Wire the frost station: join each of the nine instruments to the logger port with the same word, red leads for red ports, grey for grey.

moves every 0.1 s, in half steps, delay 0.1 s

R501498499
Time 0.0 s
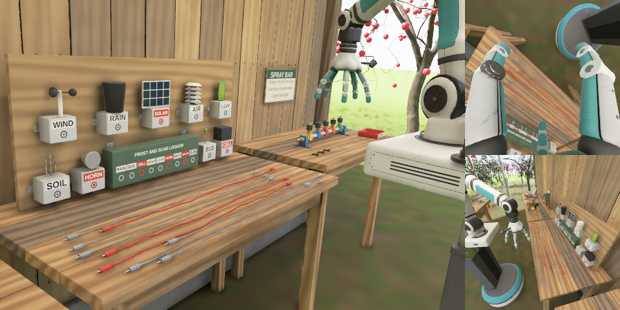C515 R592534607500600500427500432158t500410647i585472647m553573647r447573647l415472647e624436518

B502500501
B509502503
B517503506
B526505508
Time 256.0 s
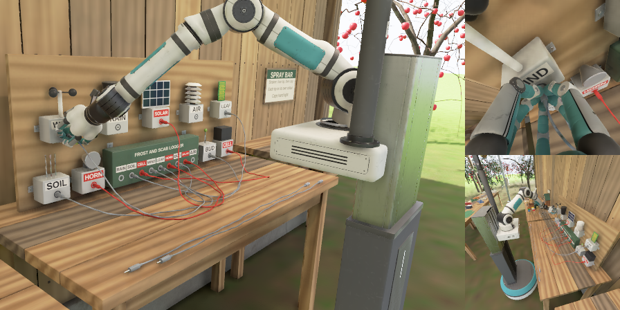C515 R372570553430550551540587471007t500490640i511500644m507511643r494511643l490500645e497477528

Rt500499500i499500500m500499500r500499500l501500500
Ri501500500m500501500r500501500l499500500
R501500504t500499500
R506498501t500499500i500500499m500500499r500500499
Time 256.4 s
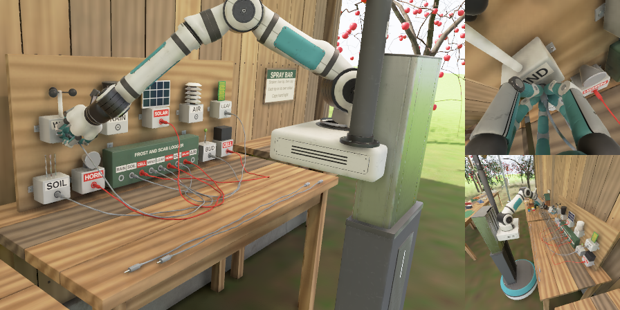C515 R372570553430550551540587470011t500489640i513499645m508513644r493513644l488499646e497477528

R524496488t500498500i501499499m501500499r499500499l500499499
R542492473t500498500m501501499r499500499l500499499
R561484457502492493500m501500500
R572480448503482485500t500498501i502499501m501501501r499502501l499499500
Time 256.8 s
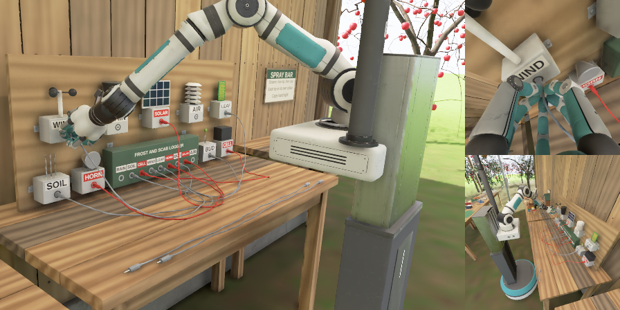C515 R378570549430551551541586471014t500486640i514499644m508513643r492513643l487498645e500474527

R585482440502468480500t500495504i506497502m503503502r497504502l494497501
R596488434501458479500t500493505i507496502m503504503r496505503l492496501
R600506435501452476500i506496501l493496501
R598524437501450473500t500496502i503497501m502503502
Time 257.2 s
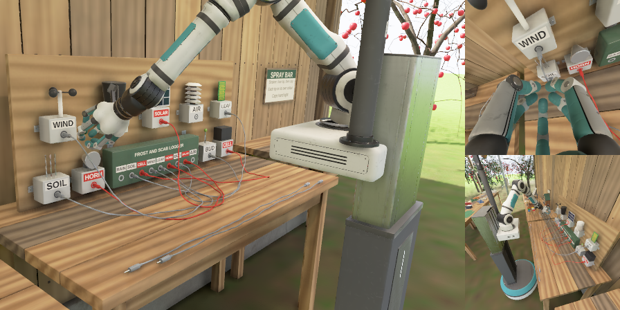C515 R396567535427560533559579486024t500481645i520495646m511516645r489517646l482495646e512459525

R597538438500448472500
R595542439499448470500t500498501m501501500
R595546442500450469500r499500500
R594548441502450467500l499499500
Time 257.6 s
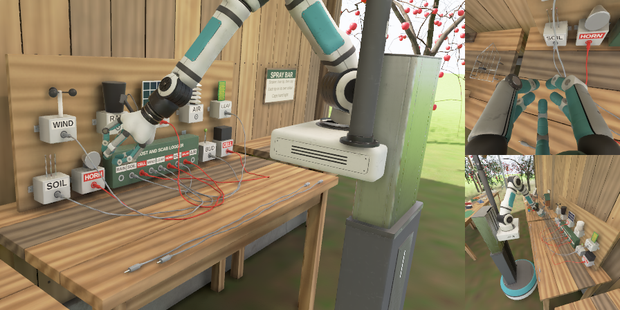C515 R417576521434575506575565512028t500478646i522493647m513518646r487518647l479494646e522451527

R592552439503448466500
R588554440505448465500
R582558440506448464500
R577562436511448463500
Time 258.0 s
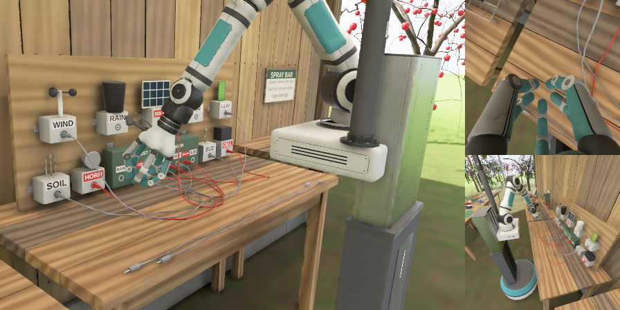C515 R437588506456589487578545544029t500477646i522493647m513518646r487518647l478493646e524449526

R566566432513448466500
R553570430511450470500
R534570435509462477500
R518564443507474486500
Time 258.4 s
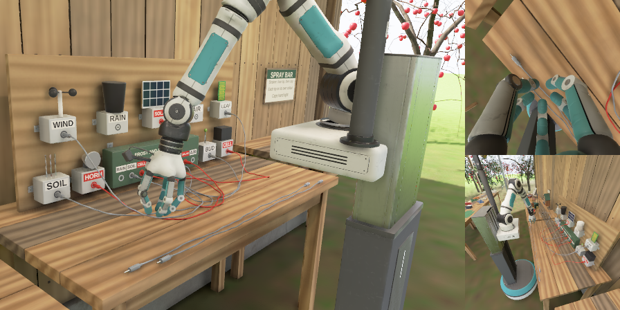C515 R450603491484598485564522574029t500477646i522493647m513518646r487518647l478493646e517456519

R504550458502486493500
R495536473500494497500
R496518485
R498506494
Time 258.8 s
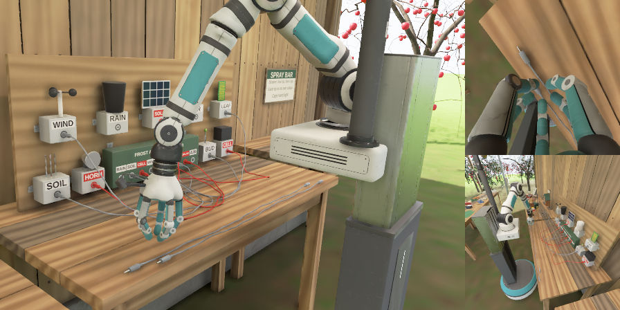C515 R451614483491599487557516580029t500477646i522493647m513518646r487518647l478493646e509466511

hold
hold
hold
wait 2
R491510479
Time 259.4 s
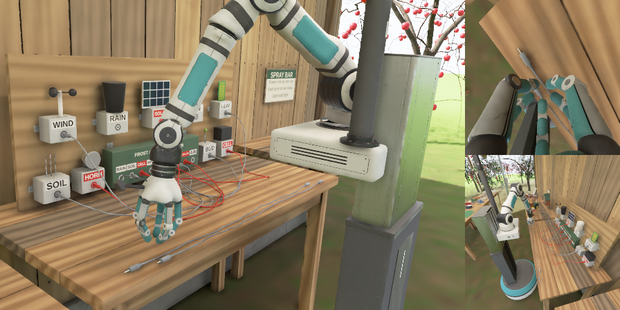C515 R450614483491599486557517580029t500477646i522493647m513518646r487518647l478493646e509467511

R478522458500502500500
R474528449
R476528452501502502500
R482526466
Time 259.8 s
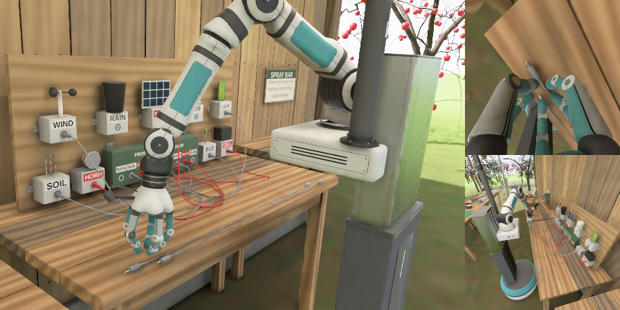C515 R445619474491599487558516580029t500477646i522493647m513518646r487518647l478493646e506473506

R489524481498502501500
R496520493
R502516499
R500510500
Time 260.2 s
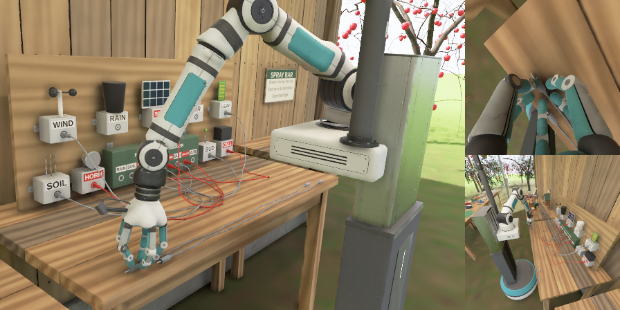C515 R443625470490599487559516579029t500477646i522493647m513518646r487518647l478493646e503479503

R503508500
R502508499
R502508496t500497502
R501508494500500500500
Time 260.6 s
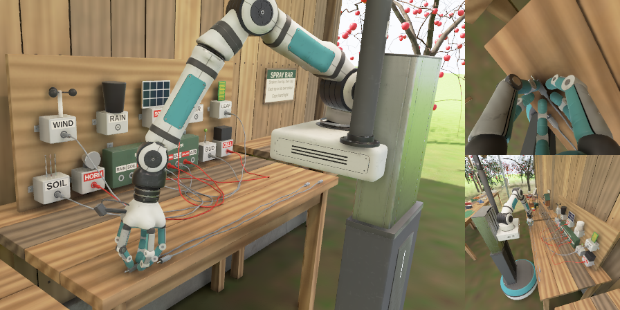C515 R442625470489598486559518579027t500480645i522493647m513518646r487518647l478493646e502480503

R501508494498500501500t500497502i498500500m499499500r501499500l501500500
R499508493494498502500t500503501i495501500m498496500r503496500l504501500
R498506491491498505500t500503501
R496506493489500506500t500498500i495502499m498497500r503497500l504502500
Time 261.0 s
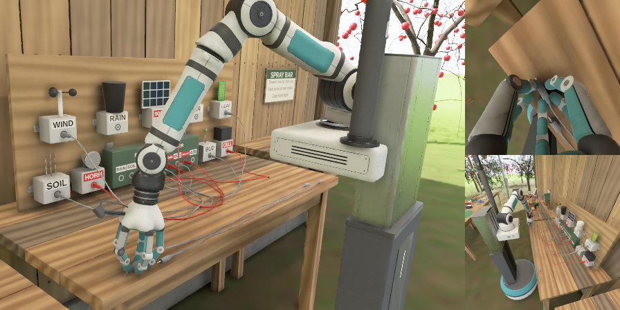C515 R441626468488598483558521578024t500480646i519494647m512516646r489516646l480493646e502481502

R496508493489500509500i495502499m501501500r500501500l504502500
R498506494488500510500i495502500l504502500
R497504497488500510500l505501500
R497502500491500508500i496501500m501503502r498502502l505501500
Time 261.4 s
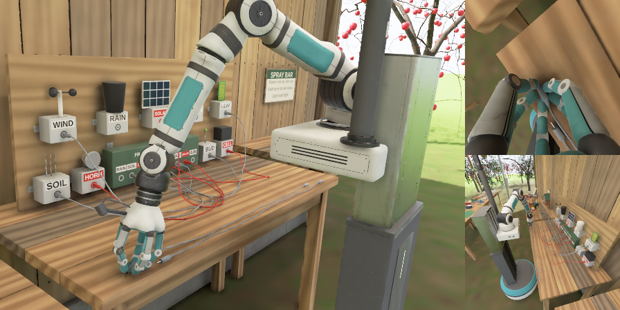C515 R440626466481595475557531576023t500477646i514495647m511514645r490514645l484495647e502481503

R500498500494500505500i495502500r498503502l505501500
R500496500i499500500m502503502l505502500
R500492500t500510495i485505490m493490494r508490493l515505490
R503488500t500521488i470509476m484478482r517477481l529509476
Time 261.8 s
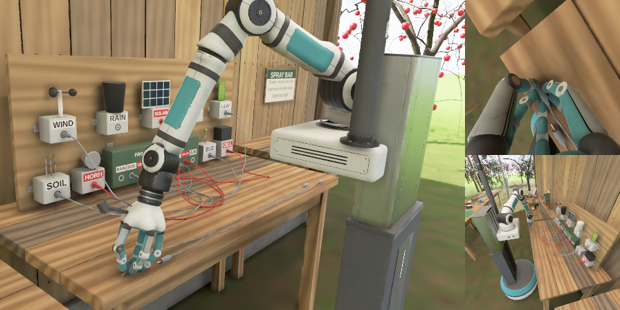C515 R440626466479594472556535575024t500477646i512496648m511516646r489515646l487496648e502480504

R504484502t500527482i462512463m478470470r522470469l537511463
R504482502t500518487i462512463m480474473r520474472
R501478502t500515490i462511463m482477476r518476475
R503468503i463510465l535510467
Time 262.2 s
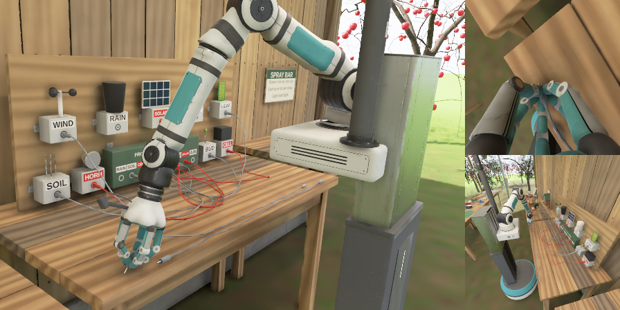C515 R440623466479593471556536575007t500489640i511498646m507509642r493509642l490498645e503478505

R505464503
R505474503i463511464
hold
hold
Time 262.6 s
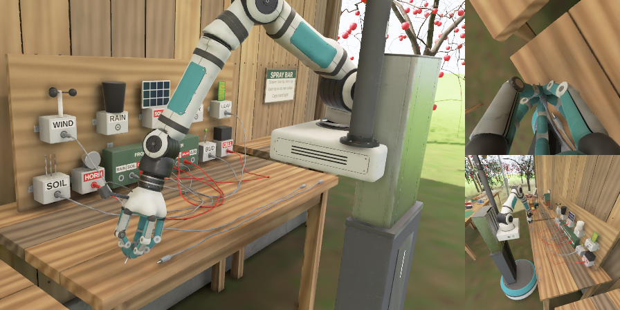C515 R440617466478593471556536575007t500489640i511498646m507509642r493509642l490498645e505473506

hold
hold
R507474521498504501500
R514452545497508500500
R521448576496514495500
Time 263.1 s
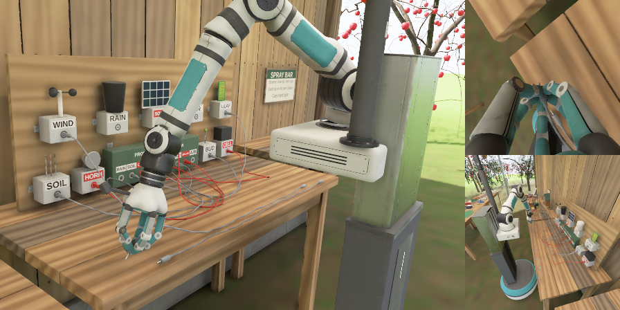C515 R440614469478593471557536574007t500489640i511498646m507509642r493509642l490498645e506471507

R529456598494520492500
R532466611492524491500t500514490i462510463r519477475l535510466
R535474617488526489500
R537482620484530490500
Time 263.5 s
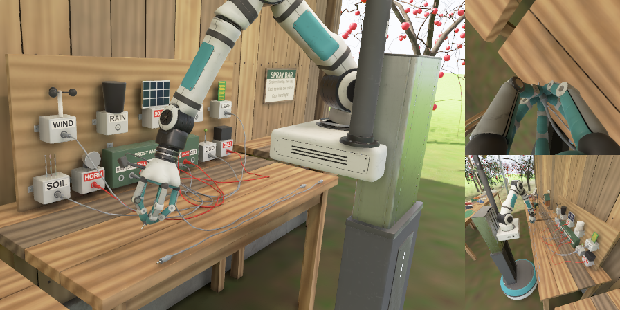C515 R447605490478593470570536562007t500489640i511498646m507509642r493509642l490498645e512461519

R537486620481534490500t500517488i462511464m482476475r519475474l536510466
R539490619481536493500
R539492619481538495500
R540494620482540497500
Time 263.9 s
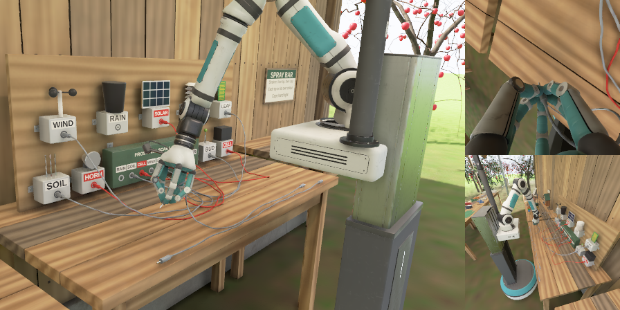C515 R454602516475589462585539536006t500489640i511498646m508509642r493509642l490498645e515455536

R539496619483542501500
R540498617484544506500
R540500617485546507500
R540502617488546510500
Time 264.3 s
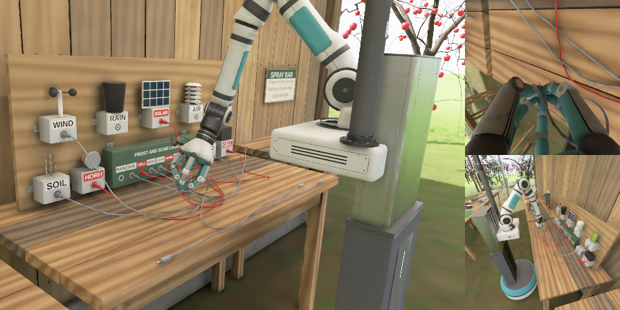C515 R462601543460583461590544501006t500489640i511498646m508509642r493509642l490498645e520454553

R540502617490546510500
R539502616495546512500
R536502616499546514500
R536504616503544516500
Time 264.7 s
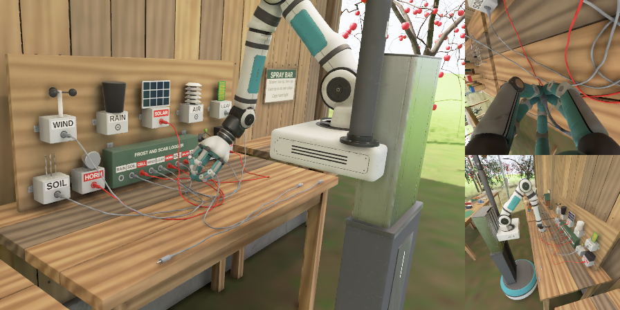C515 R470602569441576472580550467006t500489640i511498646m508509642r493509642l490498645e527455569

R533506618506542516500
R530506618510540515500
R528508615514538514500
R523508616519534513500
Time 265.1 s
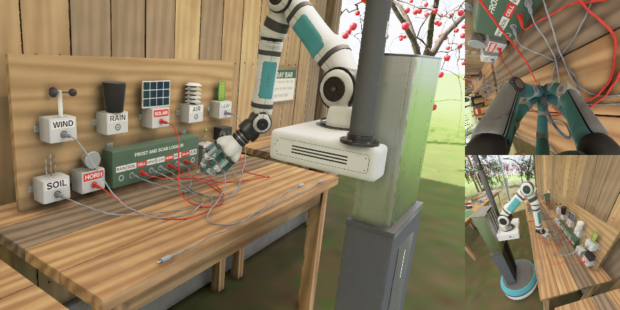C515 R476603595427569497560561448006t500489640i511498646m508509642r493509642l490498645e533459582

R520510618523532512500
R516512619526530510500
R510516619528528508500
R503518617529526507500
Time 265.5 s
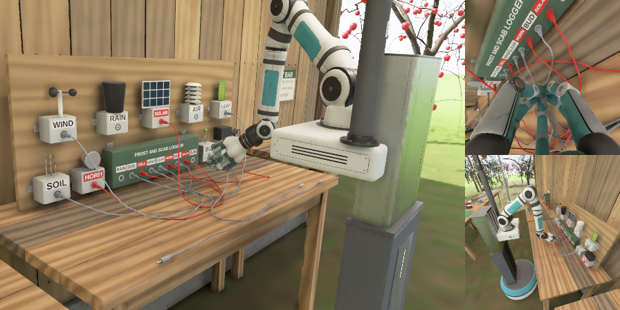C515 R481606623425561525542574448006t500489640i511498646m507509642r493509642l490498645e536466592

R495520616531522506500
R484524612529518504500
R475528604525514505500
R468530586518508506500
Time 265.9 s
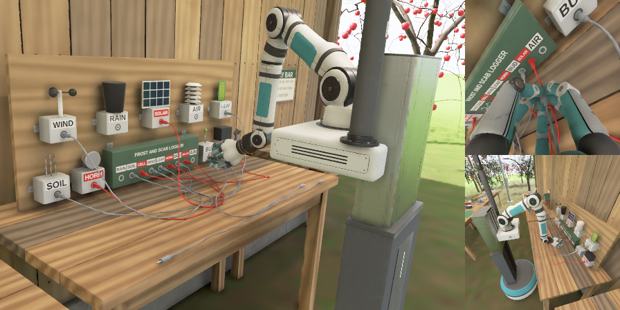C515 R479611649428550549531586459006t500489640i511498646m507509642r493509642l490498645e535478601

R462528567515502506500
R463522546511500504500
R468516527507500505500
R481508511
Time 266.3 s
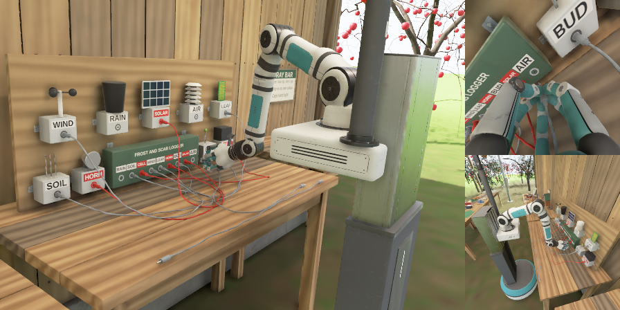C515 R473616663428542555527590467006t500489640i511498646m507509642r493509642l490498645e532490606

R491502502
R497498500
hold
hold
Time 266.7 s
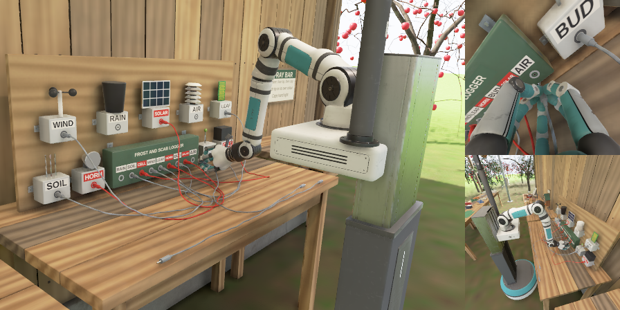C515 R471617664427541555526591467006t500489640i511498646m507509642r493509642l490498645e530493606

hold
hold
hold
hold
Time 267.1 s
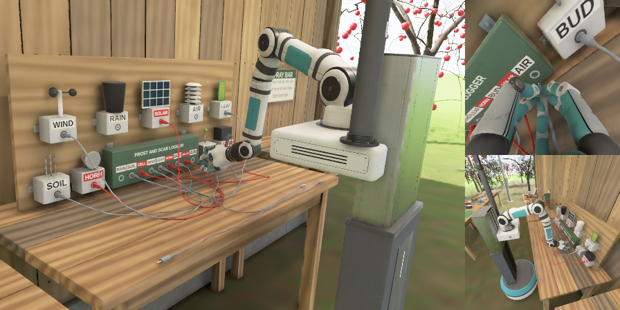C515 R470617664427541555526591467006t500489640i511498646m507509642r493509642l490498645e530493606

R500498497
hold
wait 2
R498498501
R494498502501498502500
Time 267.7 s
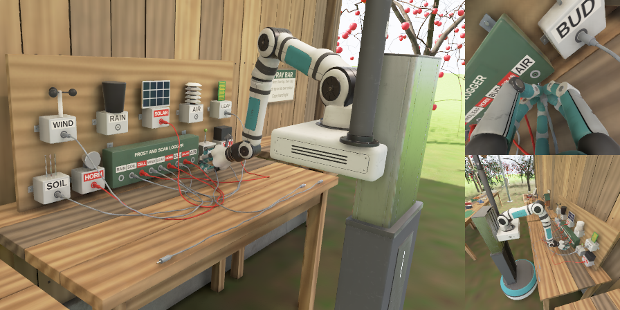C515 R470617664427541555526591467006t500489640i511498646m507509642r493509642l490498645e530493606

R493498504
R493496504503500500500
R491496505
R491496505501500502500
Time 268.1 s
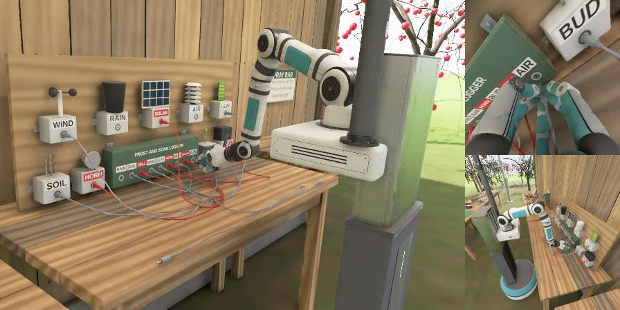C515 R469617665427540555526591469006t500489640i511498646m507509642r493509642l490498645e530494606

R493496504
R493498504501500502500
R492498506
R492498506
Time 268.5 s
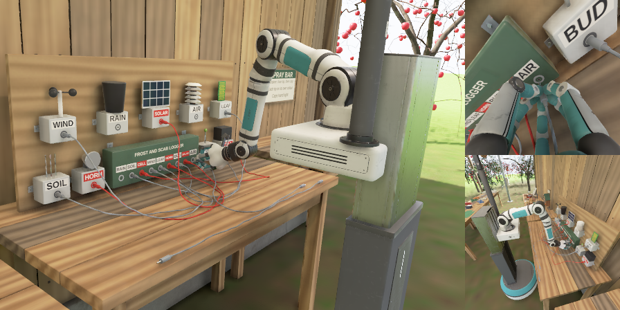C515 R466617666426539555525592469006t500489640i511498646m507509642r493509642l490498645e529495606

R492498506
R492498506
R492496506
R489498506
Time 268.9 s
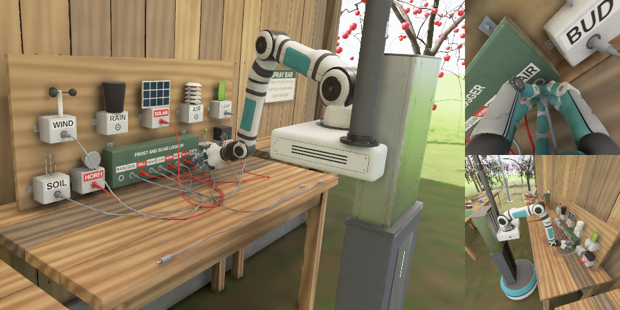C515 R465617668426539556525592469006t500489640i511498646m507509642r493509642l490498645e528496606

R489498506
R489498506
R488496507
R486496509
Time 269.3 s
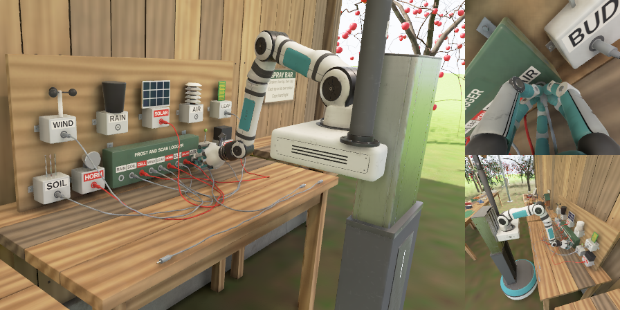C515 R463617669426539556525592469006t500489640i511498646m507509642r493509642l490498645e528496606

R485496510
R485496510
R482496512
R477498514
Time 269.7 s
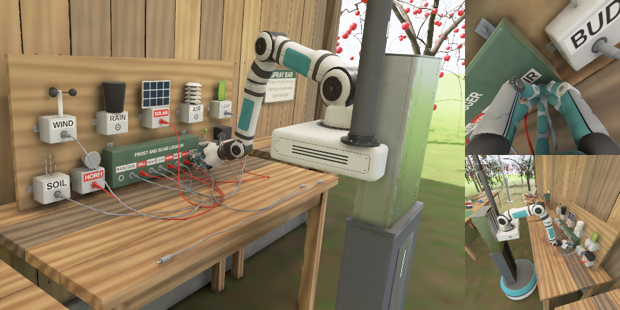C515 R462617670427539556525592469006t500489640i511498646m507509642r493509642l490498645e527497606

R474498516
R498502501500500500500
R499500498
hold
